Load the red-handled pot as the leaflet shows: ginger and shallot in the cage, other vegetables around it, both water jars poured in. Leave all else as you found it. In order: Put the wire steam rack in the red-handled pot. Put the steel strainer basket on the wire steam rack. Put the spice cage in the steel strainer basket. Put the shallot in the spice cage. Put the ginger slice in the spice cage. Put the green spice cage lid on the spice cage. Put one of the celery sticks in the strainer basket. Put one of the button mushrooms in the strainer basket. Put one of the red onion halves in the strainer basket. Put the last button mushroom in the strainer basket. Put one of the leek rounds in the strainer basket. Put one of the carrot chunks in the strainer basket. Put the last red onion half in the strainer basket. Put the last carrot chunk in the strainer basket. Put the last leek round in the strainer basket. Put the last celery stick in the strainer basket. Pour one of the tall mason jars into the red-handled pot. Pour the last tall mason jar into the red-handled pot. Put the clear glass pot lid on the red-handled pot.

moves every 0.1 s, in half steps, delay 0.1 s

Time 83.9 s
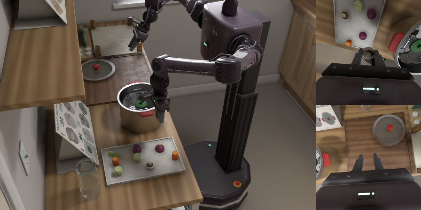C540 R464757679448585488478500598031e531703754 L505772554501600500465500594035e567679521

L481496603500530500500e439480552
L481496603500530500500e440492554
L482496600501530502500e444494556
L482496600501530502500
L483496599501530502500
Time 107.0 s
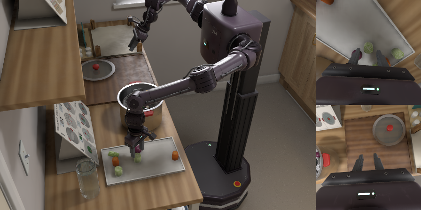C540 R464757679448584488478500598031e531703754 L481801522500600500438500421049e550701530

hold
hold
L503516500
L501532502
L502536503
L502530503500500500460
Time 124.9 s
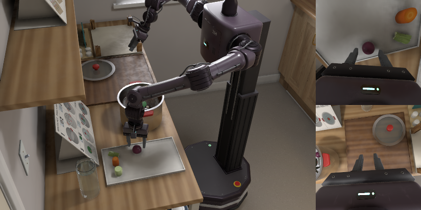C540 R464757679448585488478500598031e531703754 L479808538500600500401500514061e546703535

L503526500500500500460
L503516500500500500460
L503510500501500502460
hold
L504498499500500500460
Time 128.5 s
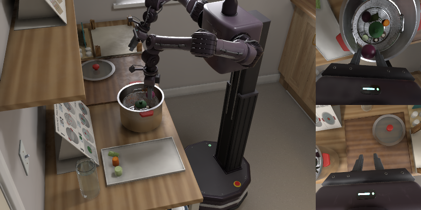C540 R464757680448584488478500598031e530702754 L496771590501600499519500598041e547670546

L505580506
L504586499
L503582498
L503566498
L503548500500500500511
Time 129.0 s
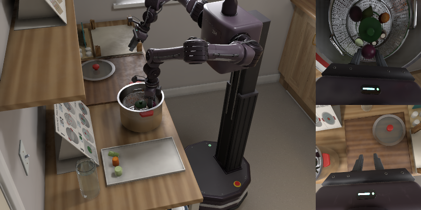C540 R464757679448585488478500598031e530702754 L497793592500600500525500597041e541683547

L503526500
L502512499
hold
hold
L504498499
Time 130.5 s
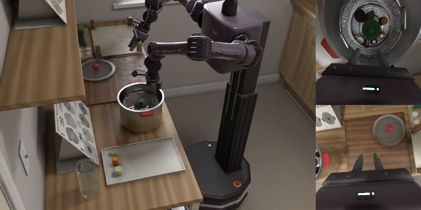C540 R464757679448584488478500598031e531702754 L496774592496600499517502598052e547671545

L474454447497476510500
L463484426495470511500
L455508411497466512500e507508482
L450520405495464514500
L450520405495466514500
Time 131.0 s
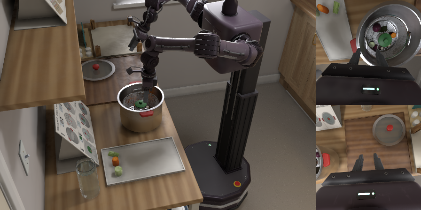C540 R464757679448584488478500598031e530702754 L486768574488599494490505599046e552670539

L453520405495466514500
L453520405495466514500
L452520404493464515500
L453520405495466516500
L453520405496466515500
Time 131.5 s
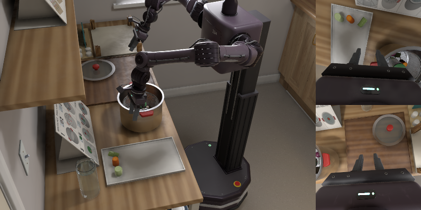C540 R464757679448584488478500598031e531702754 L472773548480596483457507590046e551678535

L453518405495466514500e483546500
L453520405495466514500
L457526410495466514500
L463540426495470514500
L473556446495476511500
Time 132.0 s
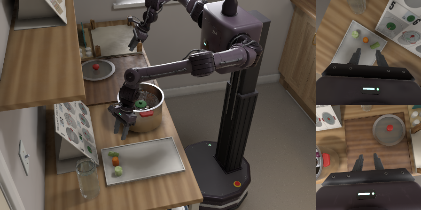C540 R464757679448584488478500598031e531703754 L459780522475593472430503571046e545690537

L488570469496484508500e481574514
L497576490498490507500e485568511
L503564498498492504500
L503544500500496503500
L504524502
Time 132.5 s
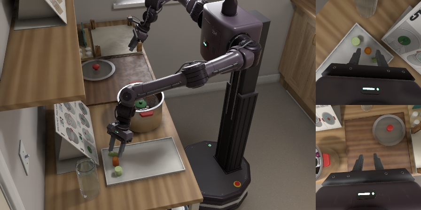C540 R464757679448584488478500598031e531702754 L456798516474591467421501562046e542704540

hold
hold
hold
L504514499
L503530498
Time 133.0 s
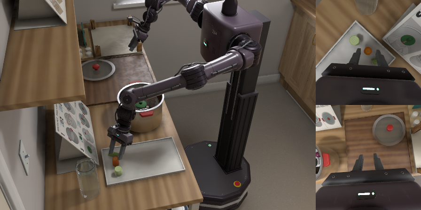C540 R464757679448584488478500598031e531702754 L456802516474591467421500562046e542706540

L503534498
L504528499500500500460
L504518499498500501460
L504508499498500501460
L504502499500500500460
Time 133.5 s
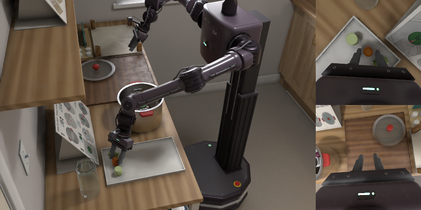C540 R464757679448585488478500598031e531702754 L456808516474590466421500562029e541711543

L504500499500500500471
hold
hold
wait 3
L504476505503498500500
L503450515506498501500
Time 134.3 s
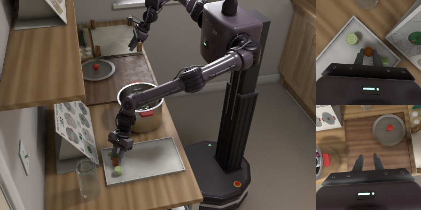C540 R464757679448584488478500598031e531702754 L456808517474591466421501562026e541710542

L497432540508496501500
L495430568514492502500
L494430586518490501500
L497434591519488499500
L504436594518488497500
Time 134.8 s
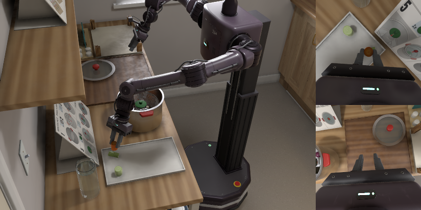C540 R464757679448584488478500598031e531702754 L454790533475594476418492556026e541699541

L512436591516486498500
L519434590515486497500e493466520
L526434587514486495500e492462523
L534434584510484493500e494452529
L542434581509482491500e496440535
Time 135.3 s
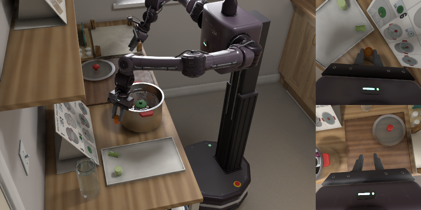C540 R464757679448584488478500598031e531703754 L458773557480597486411488543026e540688545

L552434578506482491500e500432537
L559436571505480489500e505428541
L565440559499478488500e510428545
L565448549497478490500e509442540
L557476538497482492500e503472525
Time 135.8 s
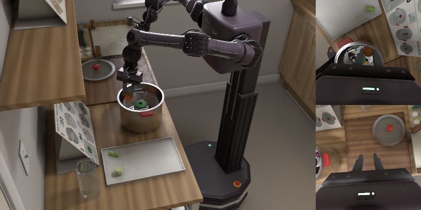C540 R464757679448584488478500598031e531702754 L472756577491599485403495525026e543669554

L544508527497486492500e493500515
L528546514498492494500e484522509
L518574507500496497500
L510586503500498500500
L506588501
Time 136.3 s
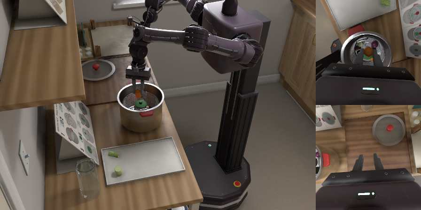C540 R464757679448585488478500598031e530702754 L480765583498599483401500516026e540674555

L506588501
L504588499
L503588498
L503584498e482550516
L502568499e486538518
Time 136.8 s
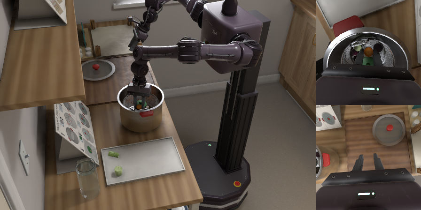C540 R464757679448584488478500598031e531702754 L481790583498598483401500516026e535688556

L503548500500500500511
L503526500
L504512499
hold
hold
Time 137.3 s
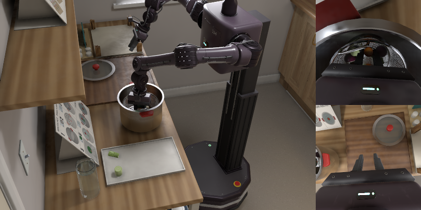C540 R464757679448584488478500598031e531703754 L481800583498598482401501516035e534693558

hold
hold
hold
L502474499
L502444499
L503416498
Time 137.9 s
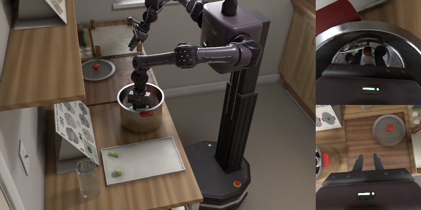C540 R464757679448585488478500598031e530703754 L480794583498598483401500516037e535689557

L504402499
L504394499
L502400496500500500512e519438506
L497428480498502501500e518448504
L494460458496508501500
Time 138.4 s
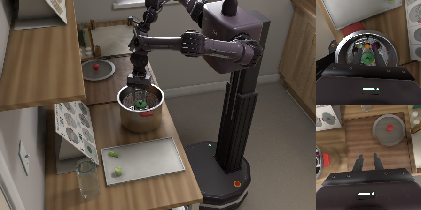C540 R464757679448584488478500598031e531702754 L480769581497598482401499516037e541674555

L486494431494512502500
L480518408492516503500
L477530398492518503500
L476530396491518504500
L476530396491518504500e507532465
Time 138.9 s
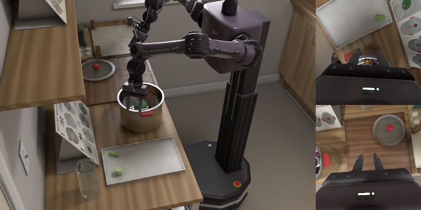C540 R464757679448585488478500598031e530702754 L474773557491597476405499531049e543675548

L478530395491520504500e508546457
L478532395492520506500e509542461
L477532393490518507500e508542467
L475530394489518505500e508550470
L476530396491518504500e506554474
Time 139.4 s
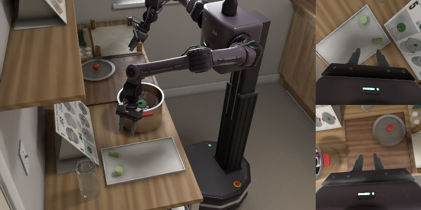C540 R464757679448584488478500598031e531703754 L467782528483594470412499548049e546687537

L477532398491518504500e505554479
L478536402491518504500e502550489
L481546417492516506500e496556495
L486554436494512505500e492560503
L493552463497508502500
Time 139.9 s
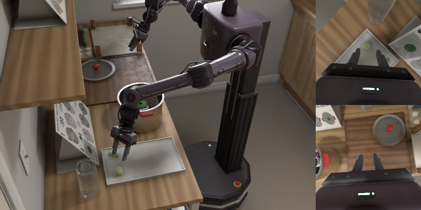C540 R464757679448584488478500598031e531703754 L461794504475591467420501560049e547701533

L499542488
L501522502
hold
L503498500
hold
